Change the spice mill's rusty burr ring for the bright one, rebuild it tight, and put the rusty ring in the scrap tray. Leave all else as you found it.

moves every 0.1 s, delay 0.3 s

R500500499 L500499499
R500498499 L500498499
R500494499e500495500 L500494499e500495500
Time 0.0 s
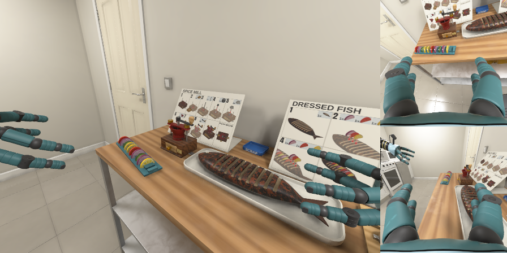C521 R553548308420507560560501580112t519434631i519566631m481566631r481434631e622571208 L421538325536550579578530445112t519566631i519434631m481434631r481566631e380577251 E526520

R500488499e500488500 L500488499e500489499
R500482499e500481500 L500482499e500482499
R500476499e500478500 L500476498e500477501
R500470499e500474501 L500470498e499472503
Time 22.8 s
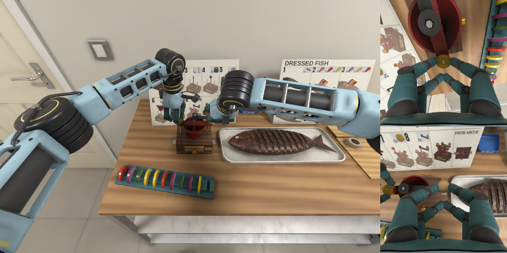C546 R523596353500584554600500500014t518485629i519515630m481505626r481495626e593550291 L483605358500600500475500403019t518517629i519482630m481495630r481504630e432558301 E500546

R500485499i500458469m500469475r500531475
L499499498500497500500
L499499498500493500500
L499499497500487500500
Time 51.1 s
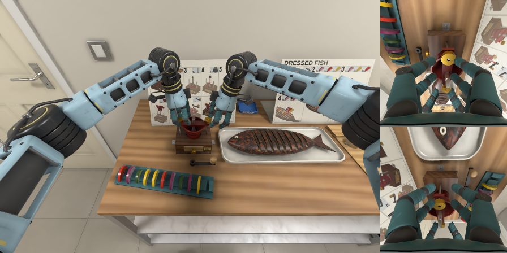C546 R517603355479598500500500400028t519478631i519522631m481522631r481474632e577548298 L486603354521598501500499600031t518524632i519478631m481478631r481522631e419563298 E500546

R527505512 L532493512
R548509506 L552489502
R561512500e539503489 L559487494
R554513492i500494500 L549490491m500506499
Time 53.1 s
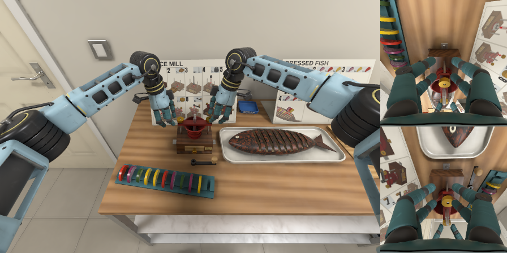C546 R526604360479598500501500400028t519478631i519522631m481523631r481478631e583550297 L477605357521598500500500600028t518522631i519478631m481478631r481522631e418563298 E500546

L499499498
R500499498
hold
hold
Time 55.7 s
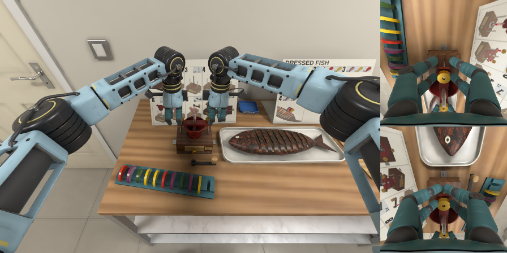C546 R521604357500600500501500400000t519490628i519506626m481519630r481482631e572546299 L483604357500600500500500600020t518518631i519482631m481481631r481521631e431558301 E500546

R500494498m500497500 L500494499m500502500
R500489498r500502499 L500489498r500495499
R500483498 L500483498r500495499
R500481498m500497499r500503499 L499481498r500495499
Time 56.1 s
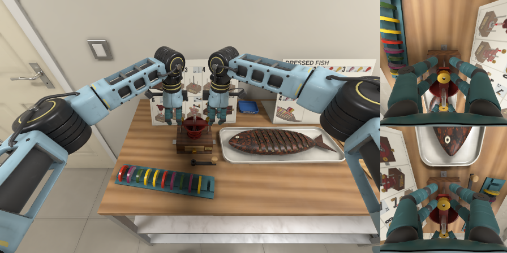C546 R521604357500600500501500400020t519482631i519518631m481520631r481480632e572546300 L483604357500600500500500600021t518518631i519482631m481481631r481521631e431558301 E500546

R500485499 L499485499m500503499
Lm500504499r500495499
Rm500497499r500504499
hold
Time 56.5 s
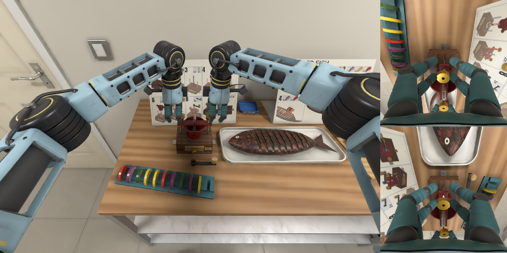C546 R521598357500600500501500400020t519482631i519518631m481519632r481480631e572543299 L483598357500600500500500600021t518518631i519482631m481480632r481519631e431555301 E500546

Rm500496499 L500499498m500505498
Rm500496498
Rr500505498 Lm500506498
hold
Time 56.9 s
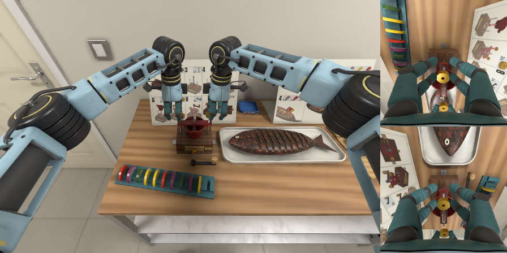C546 R521597357500600500501500400020t519482631i519518631m481519632r481480631e572543299 L483597357500600500500500600021t518518631i519482631m481480632r481519631e432555301 E500546

hold
Lm500506498
R501500497m500495499r500505499 L498500498
R506500488 L491500495r500495498
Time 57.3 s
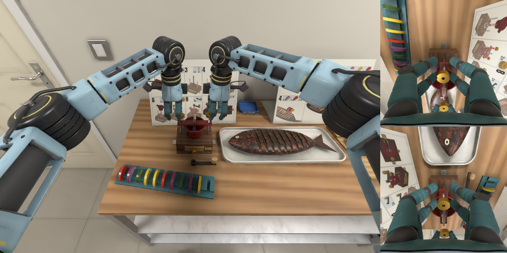C546 R521597357500600500501500400020t519482631i519518631m481519631r481481631e572543299 L483597357500600500500500600021t518518631i519482631m481480631r481519631e431555301 E500546

R512501477 L482502492m500507498
R522501461e541494485 L468504486r500494498
R530502448 L457509482e456514489
R535503439m500494499 L456517482
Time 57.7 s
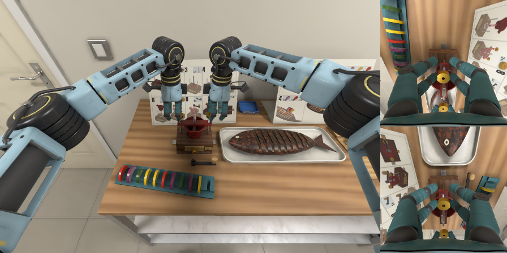C546 R522598356500600500501500400020t519482631i519518631m481519631r481481631e573543299 L482598357500600500500500600021t518518631i519482631m481481631r481519632e430555301 E500546

R537504435r500506499 L462528485
R535509438m500494498 L475542490
R532516445 L486553494
R524532459r500506498 L495560497m500507498r500493498
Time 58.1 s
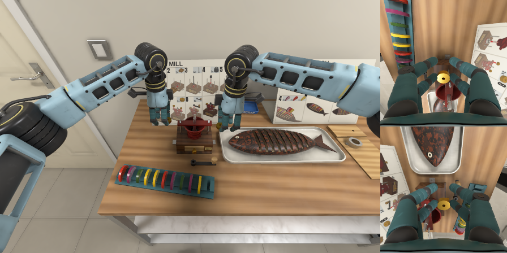C546 R533599339500600502501502400020t519482631i519518631m481519631r481481631e595542289 L468602351500600501500499600021t518518631i519481631m481481631r481519631e413561296 E500546

R516547473 L498561499
R508560486e504520499 L499553499
R503566493 L499541499
R500562496m500494498r500506498 L499529499m500508498
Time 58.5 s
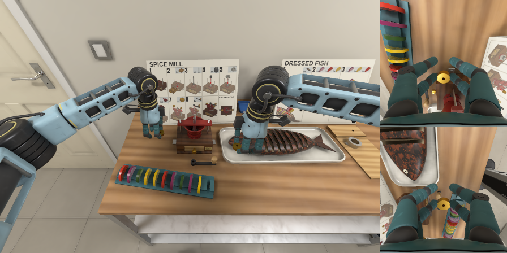C546 R542604323500600502501502400020t519482631i519518631m481519631r481481632e606544280 L463618350500600500500500600021t518518631i519481631m481481631r481519631e410567295 E500546

R500552497 L500520498
R500538498m500493498 L500511498
R500526498r500507498 L500505498
R499514499 Lr500492497
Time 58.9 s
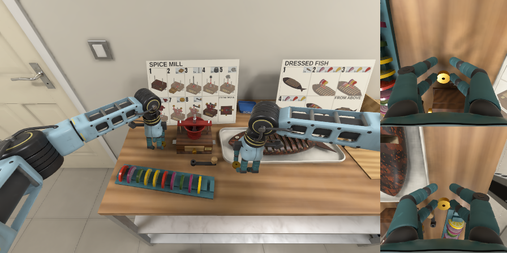C546 R544628319500600500501500400020t519482631i519518631m481519631r481481631e607554281 L463635350500600500500500600021t518518631i519481631m481481631r481519631e411574293 E500546

hold
hold
Lm500508498
Lr500492498
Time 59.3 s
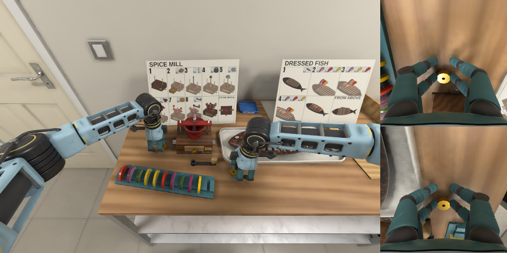C546 R544637319500600500501500400020t519482631i519518631m481519631r481481631e606557282 L463637350500600500500500600021t518518631i519481631m481481631r481519631e411575293 E500546

hold
Rt500493500i500507500m500500499r500500498 Lt500509500i500491500m500499499r500501499
Rm500501499r500499498 Lm500497499r500503499
Rm500502499r500498498 Li500493500m500496499r500504499
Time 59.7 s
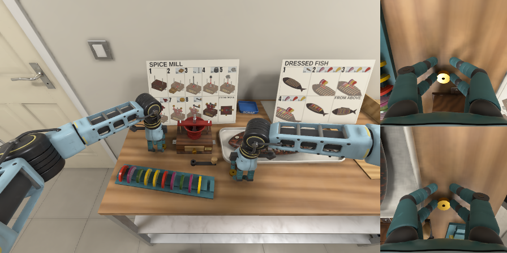C546 R544637319500600500501500400020t519482631i519518631m481519631r481481631e606557282 L463637350500600500500500600021t518518631i519481631m481481631r481519631e411575293 E500546

Rm500502499r500498499 Lm500496499r500504499
Rm500503500r500497500 Lm500495500r500505500
Rm500504501r500496501 L500499500r500504501
Lm500497501
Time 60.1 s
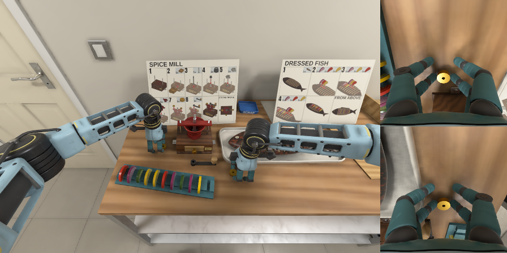C546 R544637319500600500501500400032t519476631i519525631m481521630r481479630e606557282 L463637350500600500500500600037t518527631i519474631m481478631r481522630e411575293 E500546

Rr500498501
R500494499t500498500r500499501 L500494499
R500485499 L499485499
R499476501502495498500 L499470499
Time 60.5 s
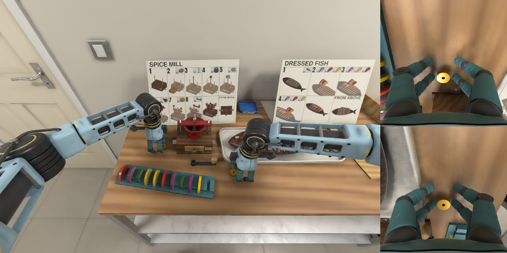C546 R544637319500600500501500400033t519476631i519525631m481524631r481476630e606557282 L463637350500600500500500600038t518527631i519473631m481474631r481527631e412575293 E500546

R498470504505488495500t500501500 L499453499
R497469509509479491500e493481506 L499438498
R496471512511472488500 L499428498
R496473514513468486500 L502424499
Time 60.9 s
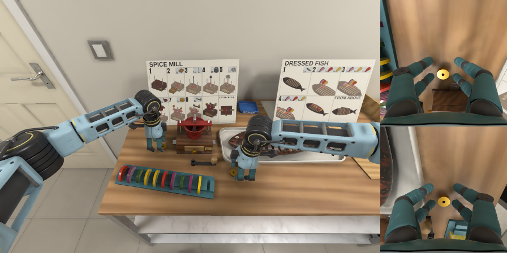C546 R544633319500600501502501400035t519474631i519525631m481525631r481475631e606555281 L463633350500600500500500600038t518527631i519473631m481473631r481527631e411573293 E500546

R496474514514466485500 L505425500
R497475515515466485500e494491504 L513434501e518463510
R497475514515465486500e497486500 L524448503e526466510
R497475514515465486500 L537467506
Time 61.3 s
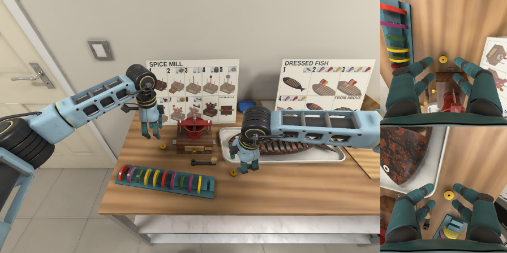C546 R543622325512598517537512408034t519475631i519525631m481525631r481475631e603547284 L463606350500600501500499600038t518527631i519473631m481473631r481527631e411561295 E500546

R498475514514466486500 L550484508
R498475515514466486500 L559496510
R498475515515466486500 L565502511
R498475515515466486500 L562508510
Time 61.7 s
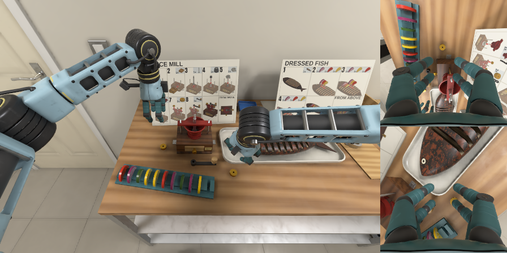C546 R542614330516591537570516430034t519475631i519525631m481525631r481475631e603544284 L470591351500600500500500600038t518527631i519473631m481473631r481527631e418553298 E500546

R497475514515466486500 L553513508
R498478512513470488500e512495484 L538518505
R498482509510476490500 L522522503
R498488506507484493500 L509520501
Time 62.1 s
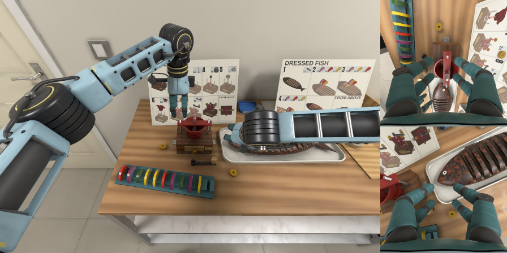C546 R541605336511581558594511467034t519475631i519525631m481525631r481475631e605541280 L491590355500600499500501600038t518527631i519473631m481473631r481527631e439550301 E500546

hold
hold
L499501499
hold
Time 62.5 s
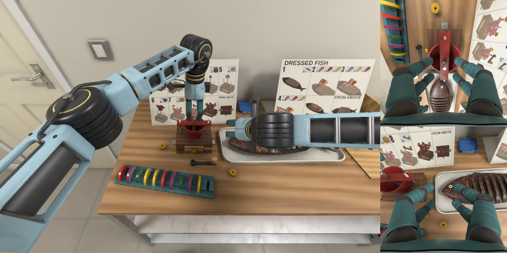C546 R540599340501572570600501498034t519475631i519525631m481525631r481475631e608539275 L501597357499600499500501600038t518527631i519473631m481473631r481527631e450552301 E500546

hold
hold
R498499499
R497499499 L497500499
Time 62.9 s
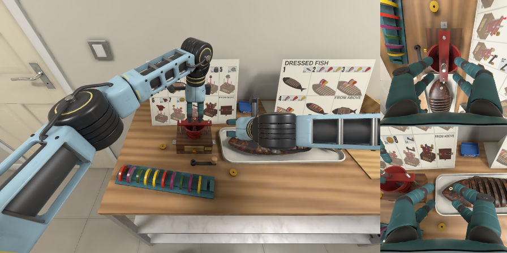C546 R540598340500571571600500501034t519475631i519525631m481525631r481475631e609540275 L501598357500600500500500600038t518527631i519473631m481473631r481527631e450552301 E500546

hold
hold
hold
L499499498
hold
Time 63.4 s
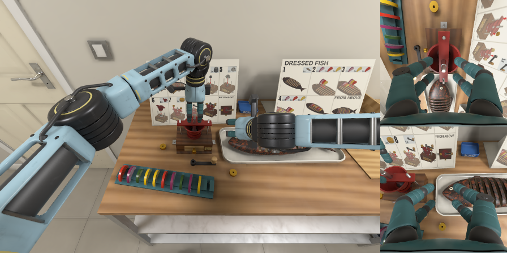C546 R540598340500571571600500500034t519475631i519525631m481525631r481475631e609539275 L501598358500600500500500600038t518527631i519473631m481473631r481527631e450553301 E500546

hold
L499505498
L499512498
L499518498
L499521498
L499521498
L499518498
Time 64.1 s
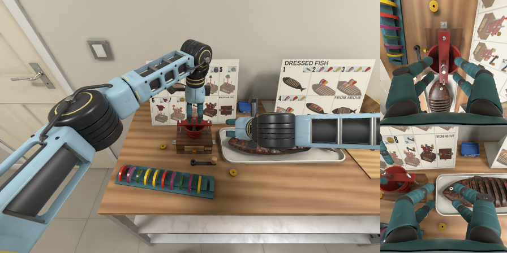C546 R540598340500571571600500500034t519475631i519525631m481525631r481475631e609539275 L501600357500600500500500600038t518527631i519473631m481473631r481527631e450553301 E500546

L499512498
hold
hold
hold
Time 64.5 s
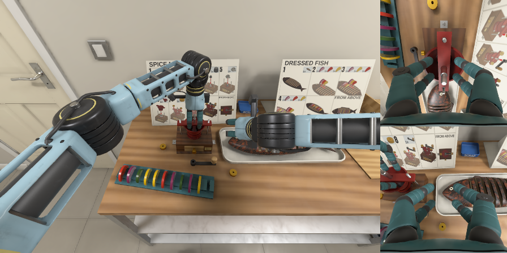C546 R540598340500571571600500500034t519475631i519525631m481525631r481475631e609539275 L501608357500600500500500600038t518527631i519473631m481473631r481527631e449557301 E500546

Lt500494500i500504500m500505500r500495500
hold
Lt500494500i500505500m500505500r500495500
Lt500494500i500505500m500505500r500495500
Lt500494500i500504500m500505500r500495500
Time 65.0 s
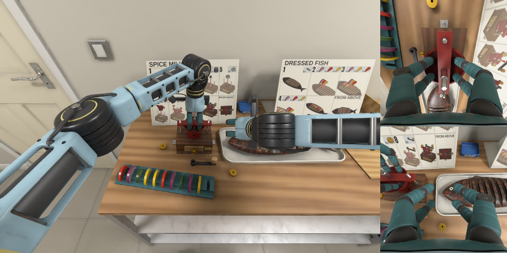C546 R540598340500571571600500500034t519475631i519525631m481525631r481475631e609539275 L501609357500600500500500600033t518524631i519475631m481475631r481525631e449558301 E500546

Lt500499500i500504500m500505500r500495500
Li500504500m500505500r500495500
Lt500497499i500501500m500502499r500498499
Lt500482493i500522491m500523490r500477490
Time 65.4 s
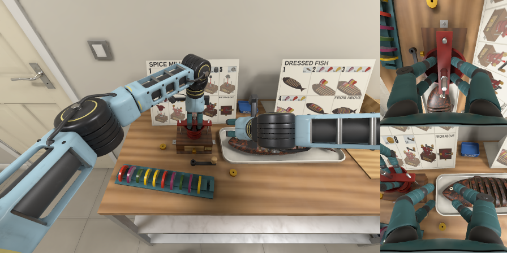C546 R540598340500571571600500500034t519475631i519525631m481525631r481475631e609539275 L501609357500600500500500600022t518519632i519480631m481481631r481519631e449558301 E500546

Lt500469483i500540474m500540473r500459473
Lt500462474i500548458m500549457r500451457
Lt500463476i500548459r500452459
Lt500464476
hold
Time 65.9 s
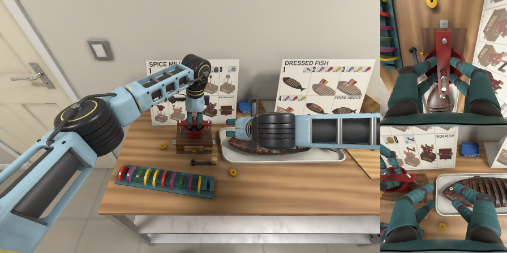C546 R540598340500571571600500500034t519475631i519525631m481525631r481475631e609539275 L501609357500600500500500600017t518516630i519483630m481483631r481516630e449558301 E500546

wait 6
L499497498
L499492498
L499485498
L499479497
L498477497
L498476498
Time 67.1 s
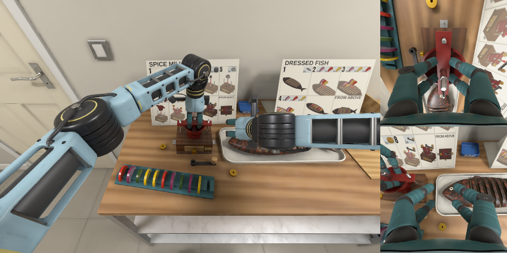C546 R540598340500571571600500500034t519475631i519525631m481525631r481475631e609539275 L501609357500600500500500600017t518516630i519483630m481483631r481516630e449557301 E500546

L498475498
L499475498
L499472498t500465477i500548458
L499465498
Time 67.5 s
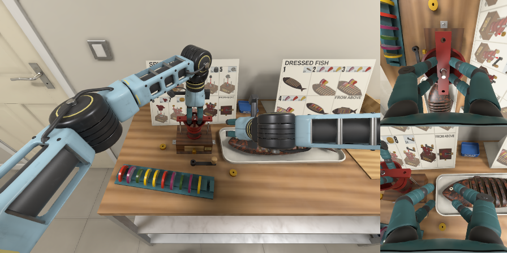C546 R540598340500571571600500500034t519475631i519525631m481525631r481475631e609539275 L501602357500600500500500600017t518516630i519483630m481483631r481516630e449554300 E500546

L498458498
L499460498
L499466497
L499479497
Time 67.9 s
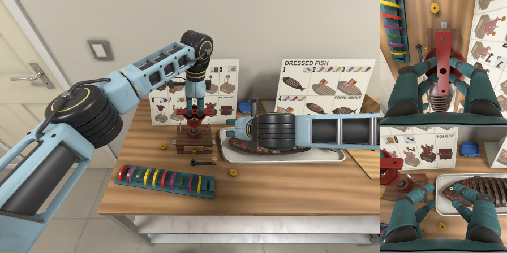C546 R540598340500571571600500500034t519475631i519525631m481525631r481475631e609539275 L501592357500600500500500600017t518516630i519483630m481483631r481516630e451549300 E500546

hold
L498496498
hold
hold
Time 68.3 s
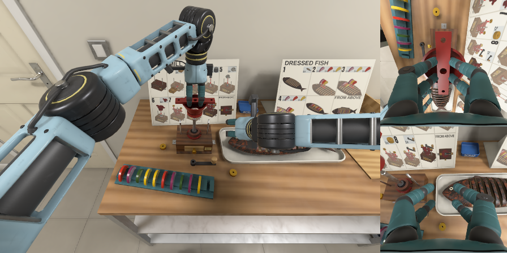C546 R540598340500571571600500500034t519475631i519525631m481525631r481475631e609539275 L501581357500600500500500600017t518516630i519483630m481483631r481516630e455543299 E500546

hold
hold
hold
L498499497
hold
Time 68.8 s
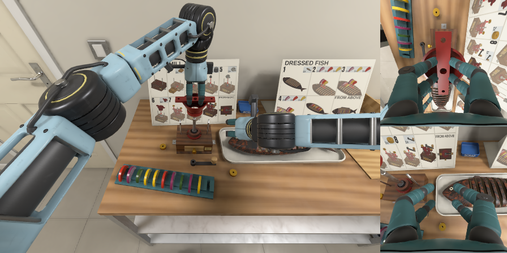C546 R540598340500571571600500500034t519475631i519525631m481525631r481475631e609539275 L501580357500600500500500600017t518516630i519483630m481483631r481516630e455543298 E500546

hold
hold
L489496497
L477495496
L458492494t501465478
